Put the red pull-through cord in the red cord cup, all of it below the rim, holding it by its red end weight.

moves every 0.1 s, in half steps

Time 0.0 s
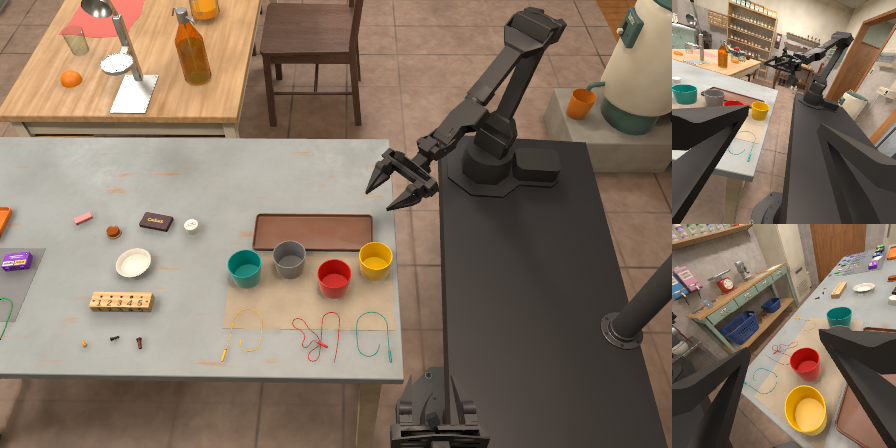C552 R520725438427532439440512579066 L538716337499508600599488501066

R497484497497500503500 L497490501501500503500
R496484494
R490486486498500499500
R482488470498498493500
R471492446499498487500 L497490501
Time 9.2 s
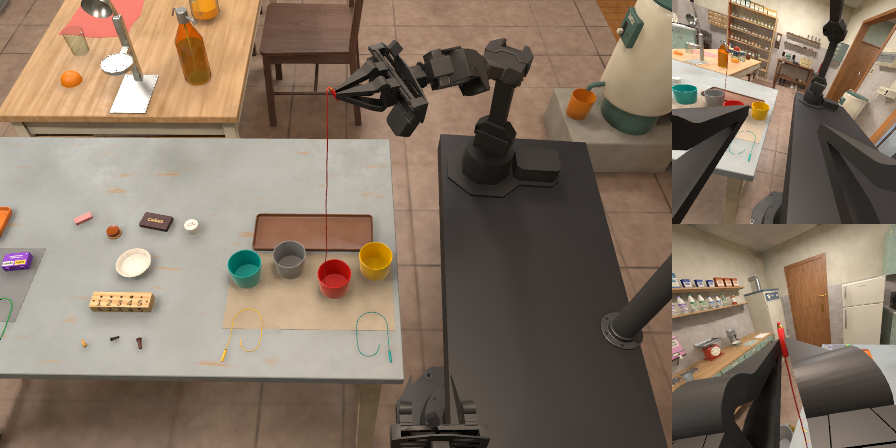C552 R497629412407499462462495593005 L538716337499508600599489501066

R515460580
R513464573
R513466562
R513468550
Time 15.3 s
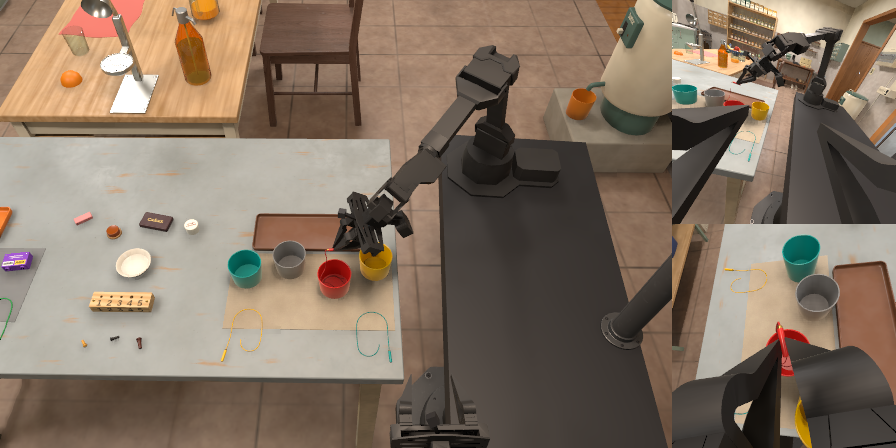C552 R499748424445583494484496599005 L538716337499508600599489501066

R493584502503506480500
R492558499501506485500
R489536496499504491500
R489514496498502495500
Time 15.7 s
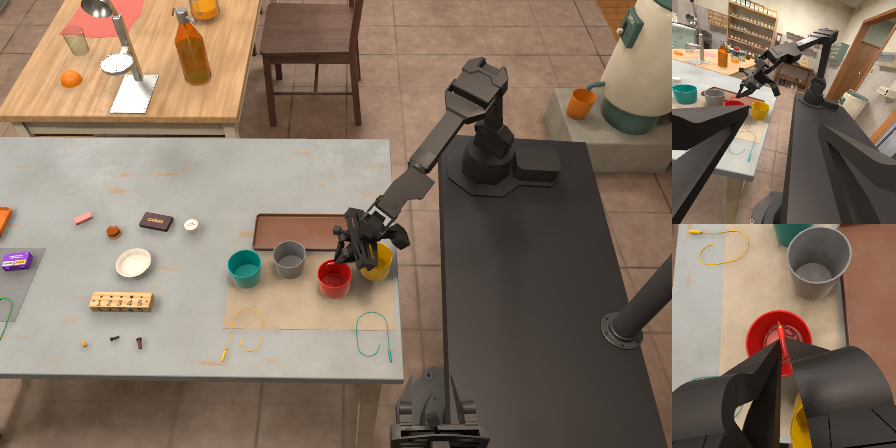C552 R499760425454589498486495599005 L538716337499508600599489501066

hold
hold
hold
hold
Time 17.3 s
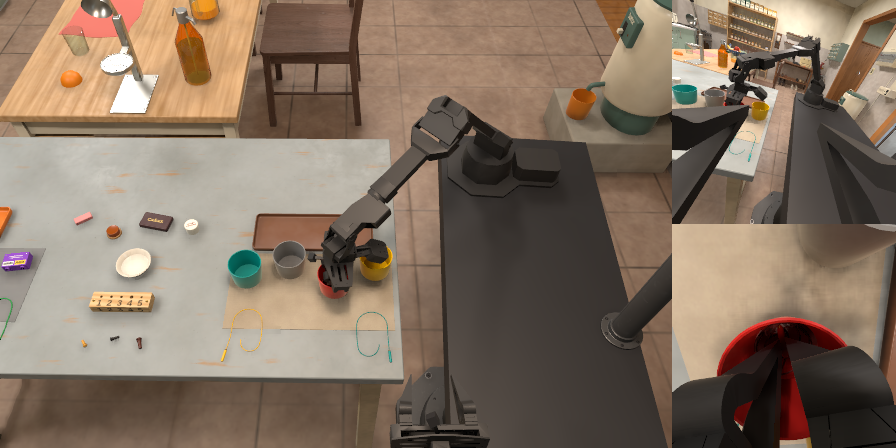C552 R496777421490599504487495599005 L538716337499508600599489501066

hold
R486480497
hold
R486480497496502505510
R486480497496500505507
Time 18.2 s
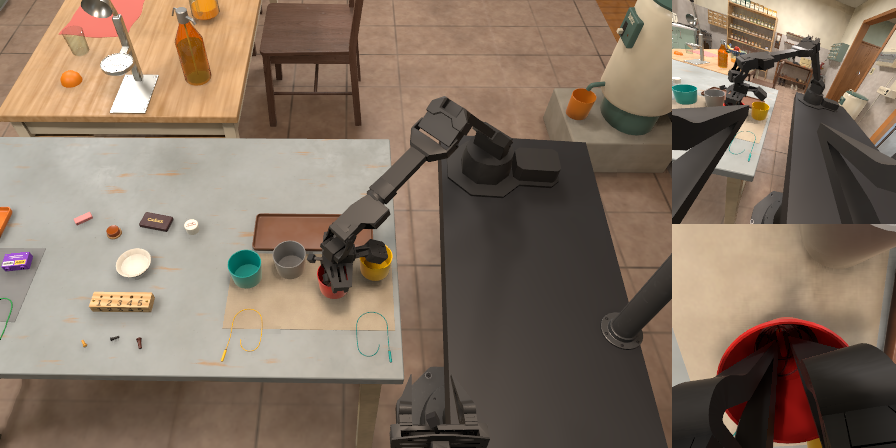C552 R496777421491600503486495599012 L538716337499508600599489501066

R488454498
R488428498
R487400495
R489370494493500514500
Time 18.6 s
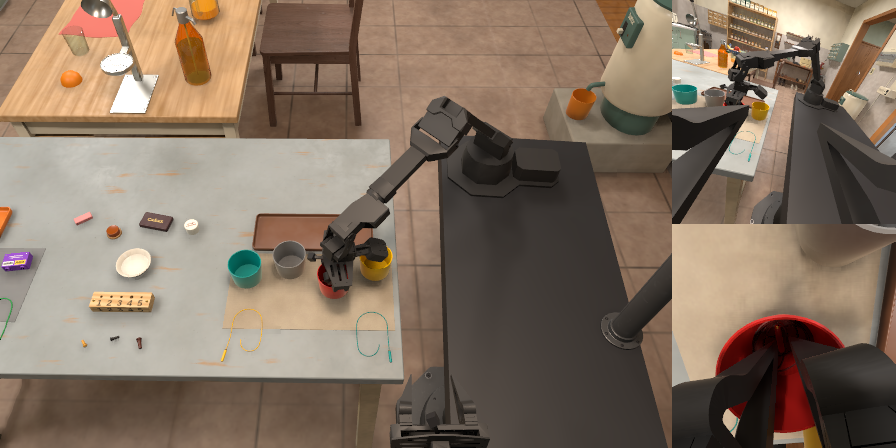C552 R497775422493600505486494599012 L538716337499508600599489501066

R494344493490500526500
R500344494488500538500
R515358493489498547500
R522378491489496552500
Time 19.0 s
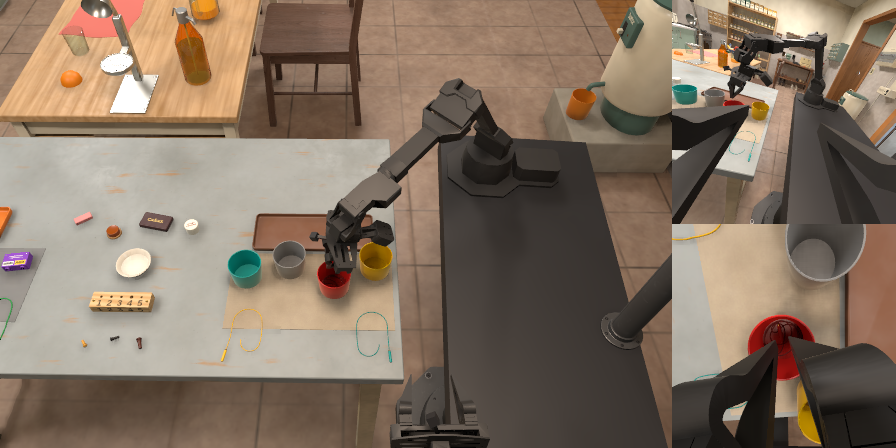C552 R496758422479598503488495599012 L538716337499508600599489501066

R524388492489494552500
R518398496490494550500
R515406499490496543500
R511420500492496538500
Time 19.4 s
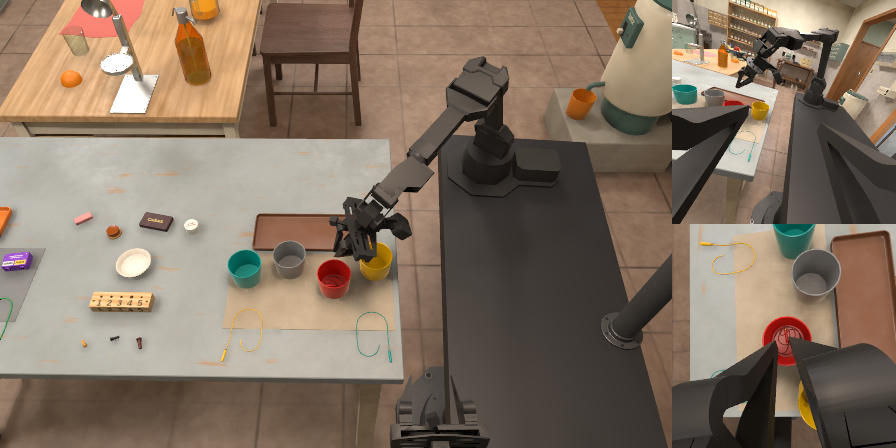C552 R500747422457590499487495599012 L538716337499508600599489501066

R510432497493496529500
R506444496494496521500
R504454495
hold
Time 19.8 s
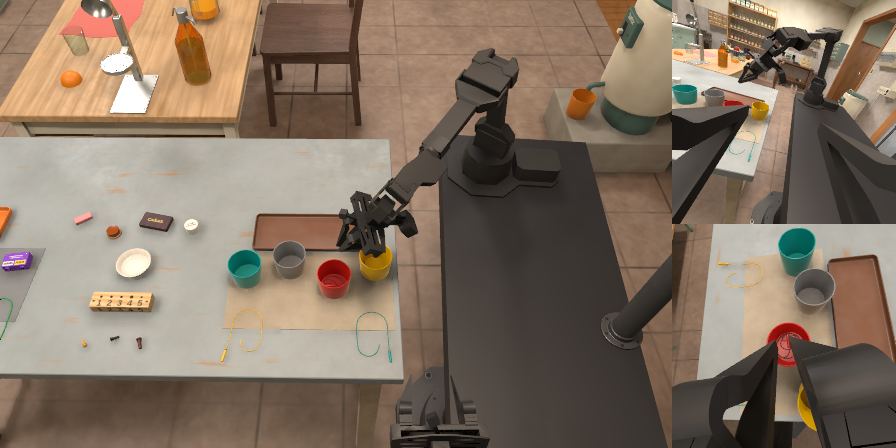C552 R501742422448585498487494599012 L538716337499508600599489501066

hold
R502464494493500506540
R502464494493500506540
R502464494493500506540
R502464494493498506540
R502464494493498506540
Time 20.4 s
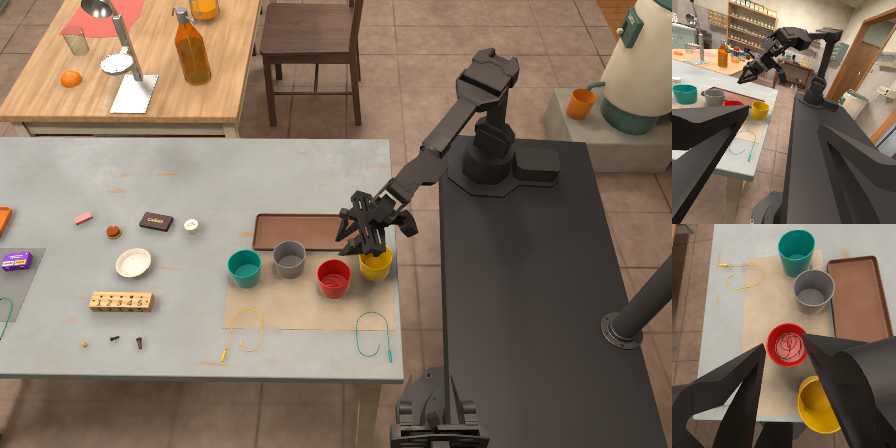C552 R501742423448585498487494599049 L538716337499508600599489501066

R502464494493498506530
hold
hold
hold
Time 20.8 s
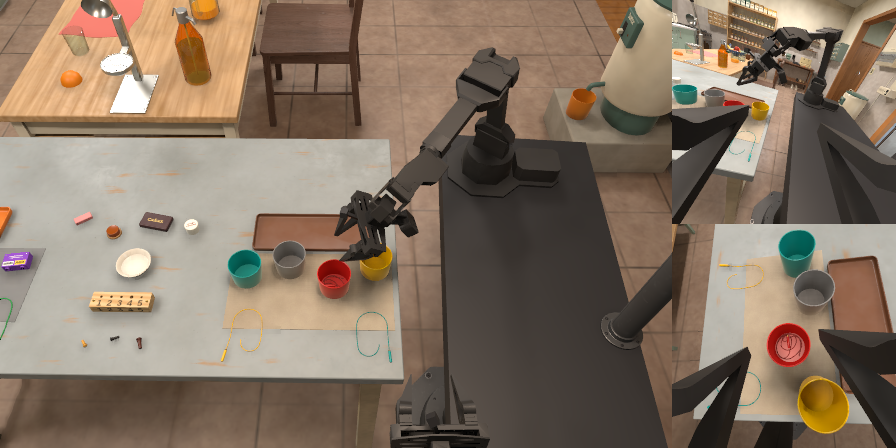C552 R501742423447585498487494599066 L538716337499508600599489501066

hold
hold
hold
hold
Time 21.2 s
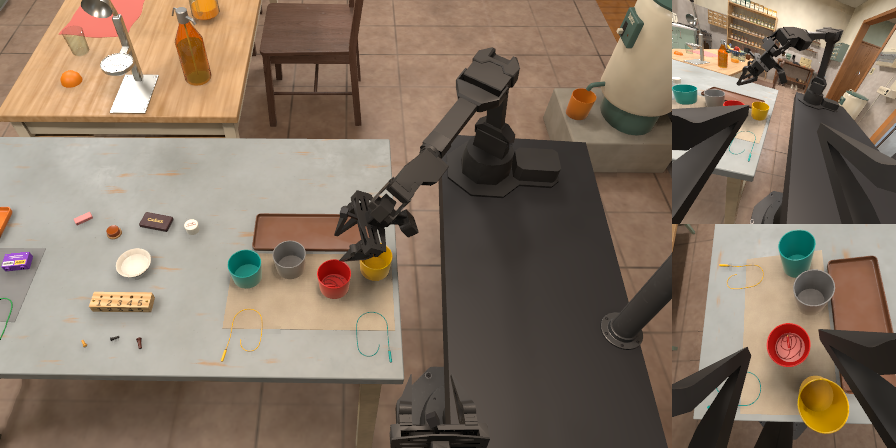C552 R501742423447585498487494599066 L538716337499508600599489501066

hold
hold
hold
hold
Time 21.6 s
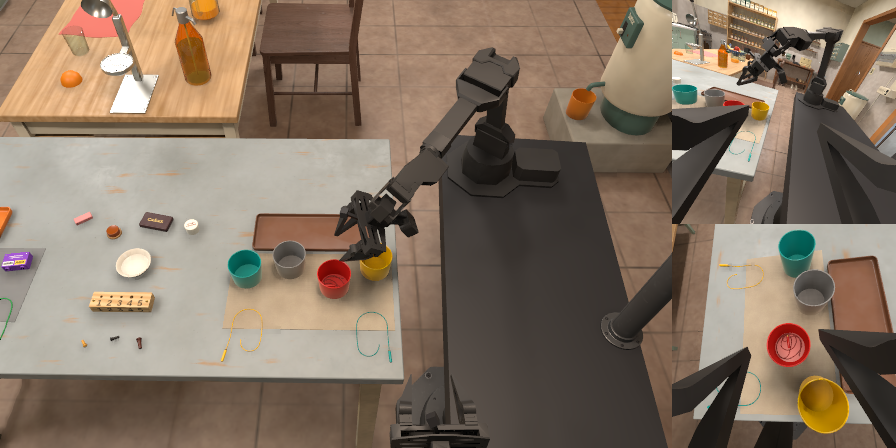C552 R501742423447585498487494599066 L538716337499508600599489501066

done
